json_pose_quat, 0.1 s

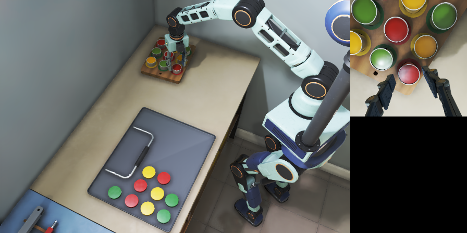R 624 192 849, 0 0 -100, -24 -97 0, 62. Base. Camera -281 912 2072, 45 -35 -82, -62 -79 0
{"arm": {"position": [0.624, 0.192, 0.849], "rotation": [0.001, 0.993, -0.120, -0.001], "gripper": 0.062}, "base": [0.000, 0.000, 0.000]}

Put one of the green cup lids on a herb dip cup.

{"arm": {"position": [0.601, 0.210, 0.872], "rotation": [0.001, 0.993, -0.119, -0.001]}}
